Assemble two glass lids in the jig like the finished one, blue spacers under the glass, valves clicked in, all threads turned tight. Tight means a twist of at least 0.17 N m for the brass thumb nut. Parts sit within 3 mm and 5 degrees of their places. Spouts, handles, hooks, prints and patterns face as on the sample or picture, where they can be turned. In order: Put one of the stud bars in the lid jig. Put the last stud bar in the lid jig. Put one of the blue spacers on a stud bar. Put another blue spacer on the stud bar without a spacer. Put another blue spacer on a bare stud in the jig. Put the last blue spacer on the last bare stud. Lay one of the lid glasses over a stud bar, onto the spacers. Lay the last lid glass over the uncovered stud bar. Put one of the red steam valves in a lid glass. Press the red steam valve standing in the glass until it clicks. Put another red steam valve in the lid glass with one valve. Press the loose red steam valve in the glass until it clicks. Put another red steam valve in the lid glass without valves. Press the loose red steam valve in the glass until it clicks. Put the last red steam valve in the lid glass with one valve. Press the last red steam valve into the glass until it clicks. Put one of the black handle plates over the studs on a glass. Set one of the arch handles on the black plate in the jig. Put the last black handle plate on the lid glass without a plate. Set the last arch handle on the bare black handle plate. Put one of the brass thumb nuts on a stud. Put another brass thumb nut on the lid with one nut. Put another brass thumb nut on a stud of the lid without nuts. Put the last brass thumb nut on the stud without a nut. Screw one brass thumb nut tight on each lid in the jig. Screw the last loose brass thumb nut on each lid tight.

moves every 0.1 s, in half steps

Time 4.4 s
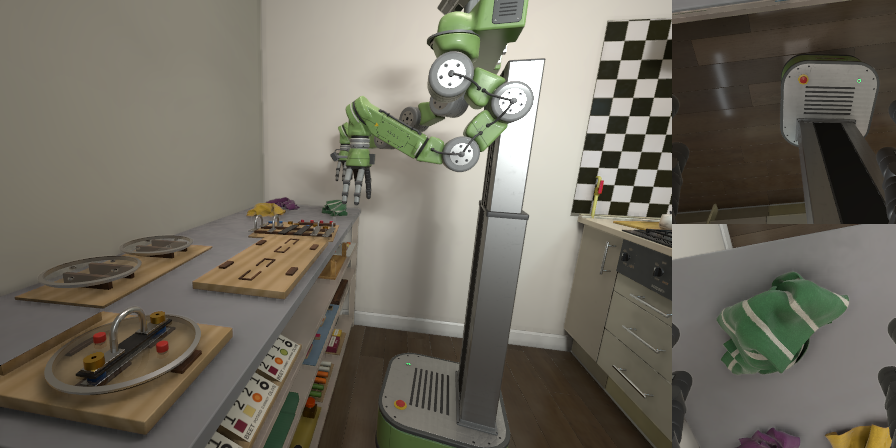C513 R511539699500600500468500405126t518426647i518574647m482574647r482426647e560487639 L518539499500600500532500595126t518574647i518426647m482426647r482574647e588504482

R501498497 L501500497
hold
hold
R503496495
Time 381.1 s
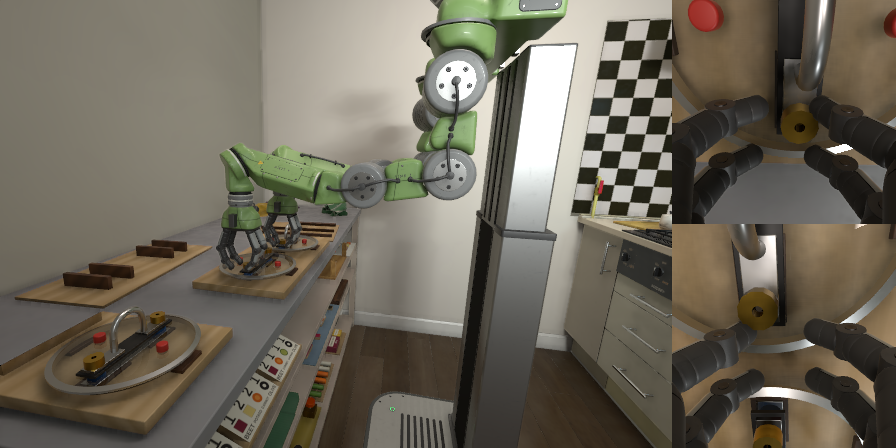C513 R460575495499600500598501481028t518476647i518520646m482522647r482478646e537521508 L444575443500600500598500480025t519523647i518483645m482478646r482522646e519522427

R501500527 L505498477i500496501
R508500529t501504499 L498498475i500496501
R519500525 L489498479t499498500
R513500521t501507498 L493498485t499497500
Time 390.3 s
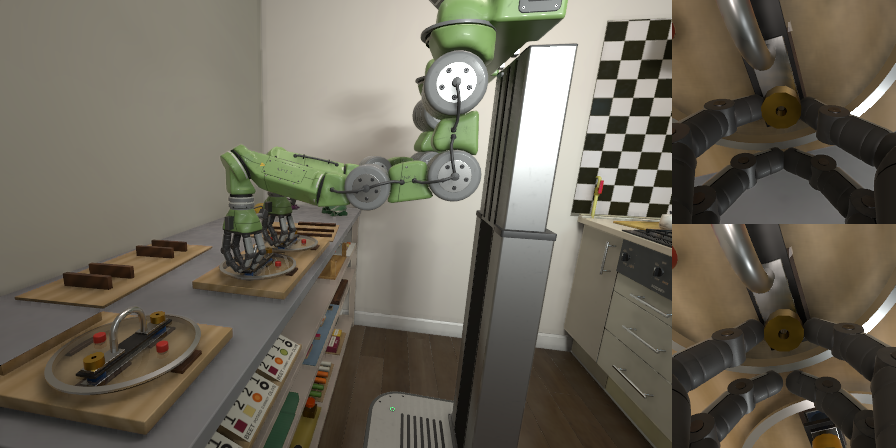C513 R456577499500600500588500453024t518480647i518520647m482509643r482491643e533518509 L445577441500600499588500453017t518515646i518481646m482494642r482506642e521522426

Rm500510502r500491502 Lt501486494
Rt500498500i500501500m500510503r500490503
Rm500508502
R503498501500498500500m500505501r500495501
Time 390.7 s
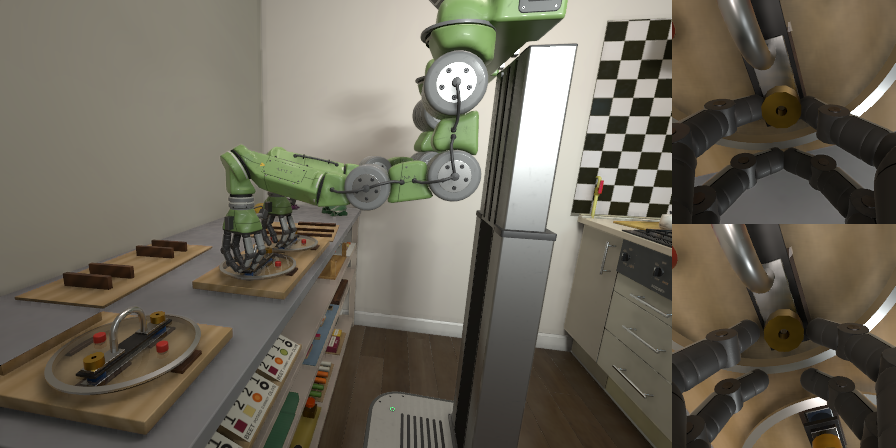C513 R456577499500600500589500453028t518478647i518522647m482519646r482481646e533518509 L445577440500600499588500453017t518515646i518481646m482494642r482506642e521522426

R506494500500474500500m500503501r500497501
R512492498500444500500
R509494490500450500500
R504496482
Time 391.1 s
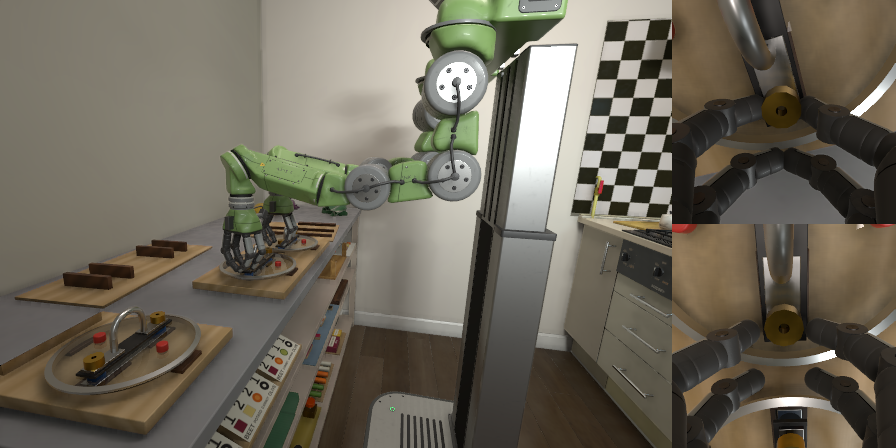C513 R457576497500600500598500481028t518478647i518522647m482522647r482478647e533519509 L445577441500600499588500453017t518515646i518481646m482494642r482506642e521522426

R514498480e494496496 Le496508501
R529498486e522508497 Le496506501
R523500501501500502500
R503498514
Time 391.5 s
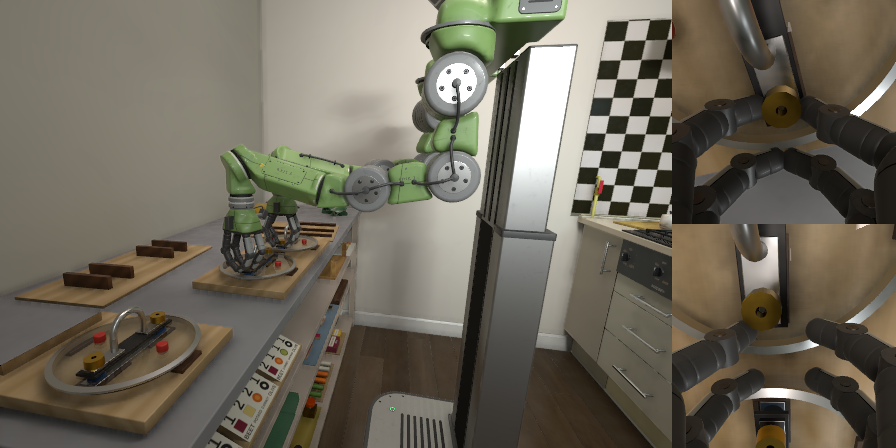C513 R460576495499600500598501481030t518476647i518522647m482522647r482478647e536521508 L445577440500600499588500453017t519515646i518481646m482494642r482506642e521523426

R496500525
R501500529t500503499 Lt500487494i500521491m500509496r500491496
R515498527
R522498520t501503499
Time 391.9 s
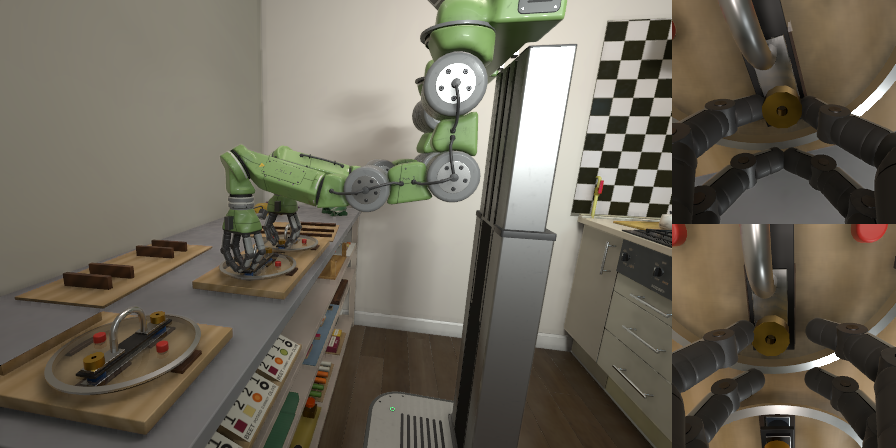C513 R460576500499600500598501481031t518474648i518522647m482522647r482478647e537521510 L445577441500600499588500453017t518515646i518482646m482494642r482506642e521523426

R493498517t501505499
R455500517t501507498
R458498506t500504499
R490498489t500499500 L503498501
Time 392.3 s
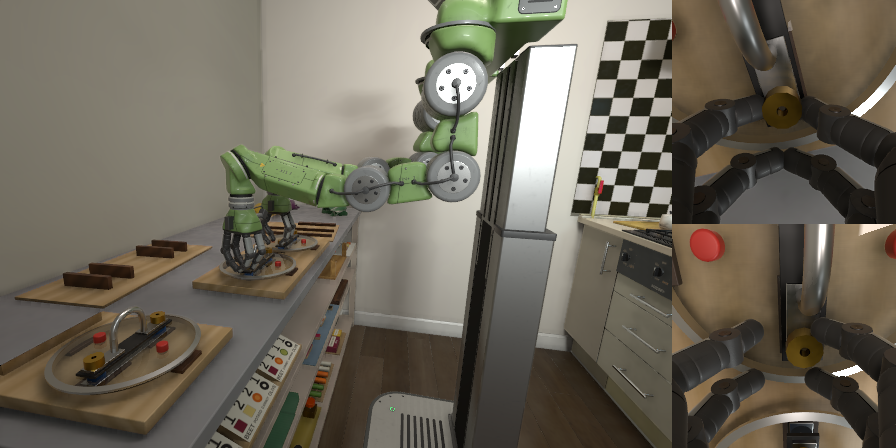C513 R454576502500600501598500481029t519480646i518525648m482522647r482478647e531519510 L445577441500600499588500453017t518515646i518482646m482494642r482506642e521523426

R507496477i500497499
R502496470i500496499 Lt500485494i500521491m500510495r500490495
R491498473i500495499
R483498480i500494498
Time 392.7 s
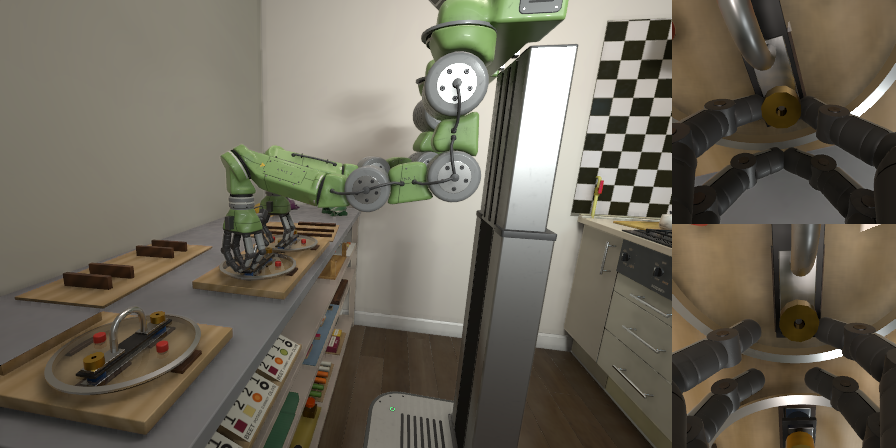C513 R454576497500600501598500481033t519479646i518527648m482522647r482478647e531519508 L445577440500600499588500453017t518515646i518481646m482494642r482506642e521523426

R512498485i500492498
R553498488i500491498 Lt500487494i500521491m500509495r500491495
R550498498i500496499 Li500520492m500508496r500491496
R516496511i500501500 Lr500492496
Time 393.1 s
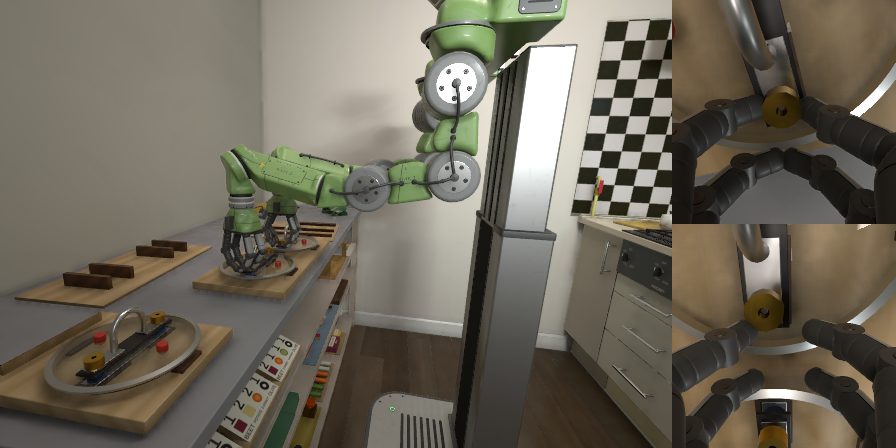C513 R460575495499600501598501481027t519476647i518519646m482522647r482478647e536520508 L445576441500600499588500453017t518515646i518481646m482494642r482506642e521523426

R499500523
R501500527t500502500
R513500527t500503500i500502501
R522498520
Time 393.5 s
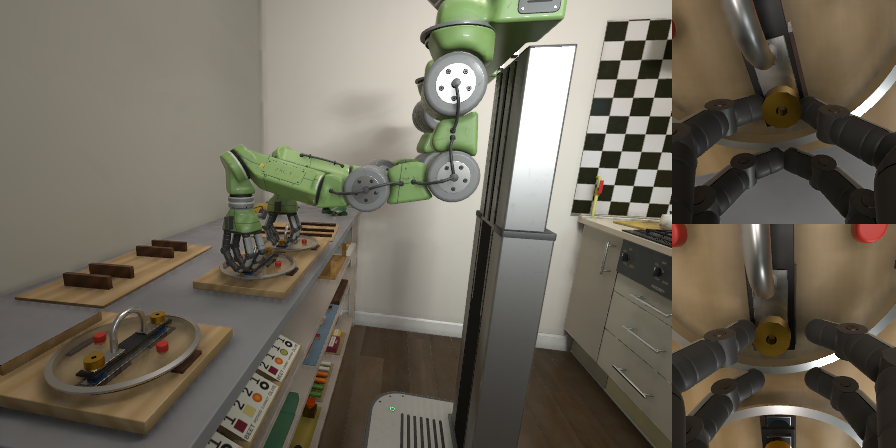C513 R460575500499600500598501481031t519474648i518522646m482522647r482478647e537521510 L445577441500600499588500453017t518515646i518481646m482494642r482506642e521523426

R506498511t500504499
R482500502t500506498
R476498498
Rt500501499
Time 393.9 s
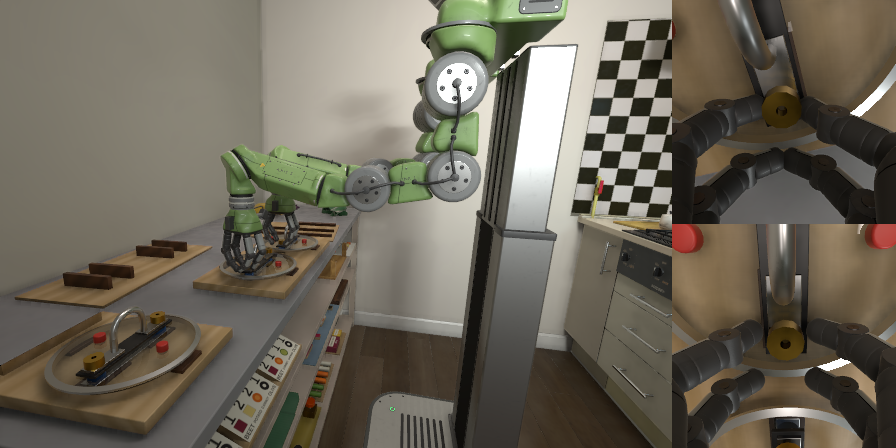C513 R457576501500600501598500481026t519480646i518522647m482522647r482478647e535520510 L445577441500600499588500453017t518515646i518481646m482494642r482506642e521523426

Rt500499500
R503498501t500498501
Lt500489496i500518493m500507497r500493497
Lt500495499i500508498m500503499r500497499
Lt500501500i500499500m500499500r500501500
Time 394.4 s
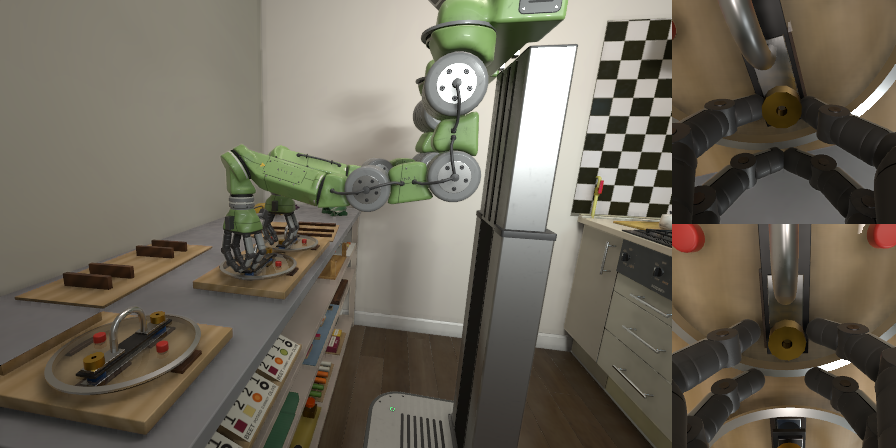C513 R457576501499600501598501481028t519478647i518522647m482522647r482478647e534520510 L445576441500600499588500453019t518516647i518481646m482494642r482506643e521523426

Lr500501500
Lt500501500i500498500m500498500r500502500
Lt500502500i500498500m500498500r500502500
Lt500504500i500496500m500496500r500504500
Lt500503499i500497500m500497500r500503500
Li500499500m500493502r500507502
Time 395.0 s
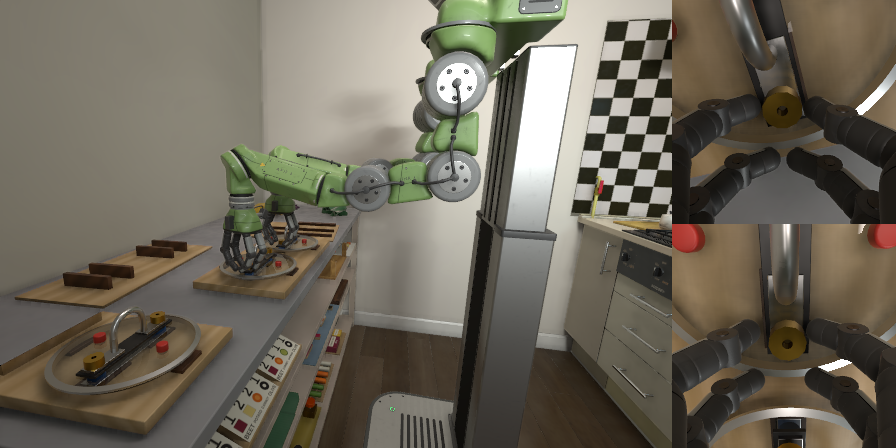C513 R457576501499600501598501481028t519478647i518522647m482522647r482478647e534520510 L445576441500600499588500453028t518520646i518477646m482490642r482510643e521523426

Lt500501500i500502500m500491503r500509503
R503498501500498500500 Li500502500m500491503r500509503
R505500496500478500500 L506498500500476500500t500501501m500493502
R508502493500452500500 L510498499500444500500r500504501
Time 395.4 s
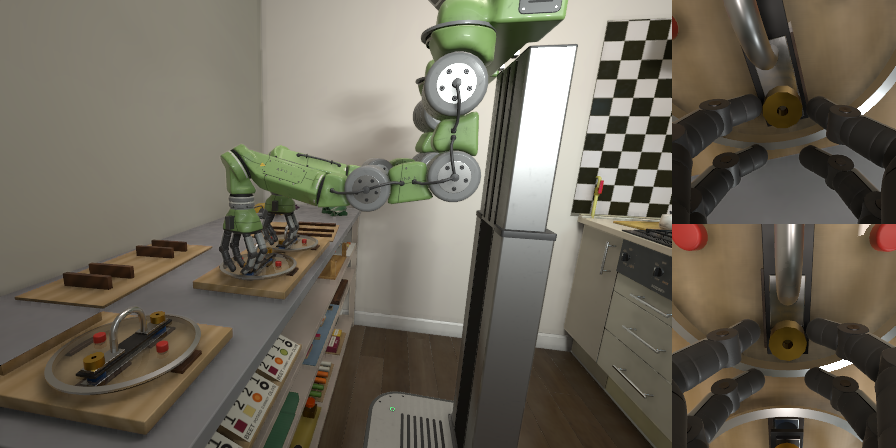C513 R457576501499600500599501487028t519478647i518522647m482522647r482478647e534520510 L445576441500600499591500459027t518521646i518478646m482481646r482519646e521523426

R511504490500438500500 L514498497500426500500
R511502490500436500500t500503500i500498500m500498500r500502500 L514498497501424502500t500498500i500501500m500500501r500500501
R509500495500456500500t500506500i500494500m500495500r500505500 L510498499501446502500t500494500i500504501m500503501r500496501
R504500499500482500500m500495500r500505500 Li500504500m500504500
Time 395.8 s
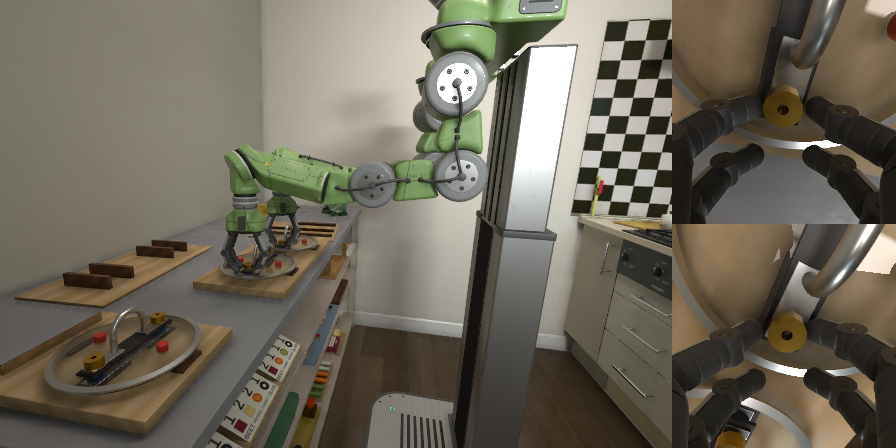C513 R459576499499600500596500528024t519481647i518521647m482520647r482480647e536523509 L448576440500600500600500507024t518519647i518479647m482479647r482520647e523521425

Rt500505500i500499500m500495500r500506500 Lt500495500i500505500m500505500r500495500
Rt500505498i500492497m500494498r500506498 Lt500500499i500501500m500505500r500494500
Rt500512495i500480492m500484493r500516493 L502500499t500500499m500505500r500494499
Rt500517492i500472488m500478489r500522489 Lm500505500r500494500
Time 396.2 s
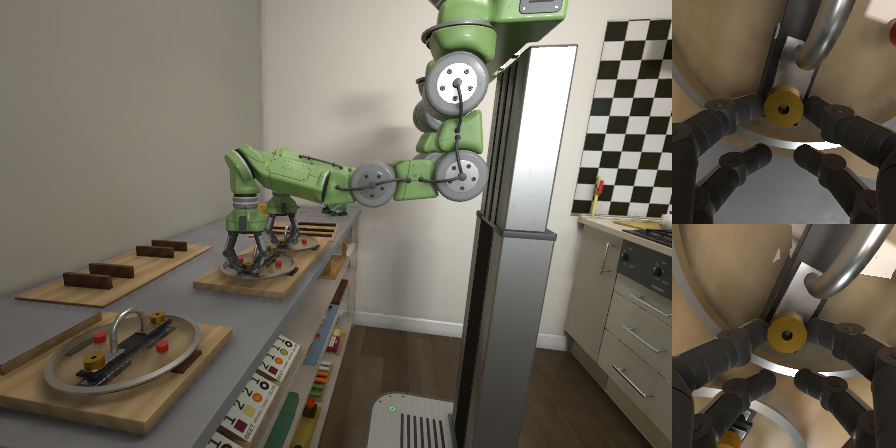C513 R459576499500600500596500529019t519485646i518520647m482512645r482489645e535523509 L448576440500600500600500508022t518518647i518480647m482485647r482514647e523521425

Rt500514494i500476490m500485493r500515493 Li500501499m500505500r500494500
Rt500510496i500483494m500496499r500504499 Lm500505500r500495500
Ri500482493m500496498r500504498 Lm500505500r500494500
Rt500509496i500484494m500497499r500503499 Lm500505500r500495500
